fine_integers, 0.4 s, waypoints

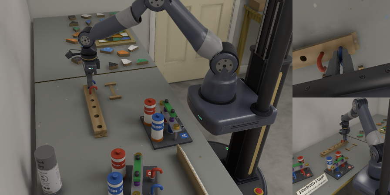R 579 -233 51, 5 0 -100, 0 -100 0, 9. Base. Camera 702 975 808, -25 -78 -57, -96 30 2
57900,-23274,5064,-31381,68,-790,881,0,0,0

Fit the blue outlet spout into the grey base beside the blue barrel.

57811,-23234,7678,-31376,67,-790,0,6,2,0
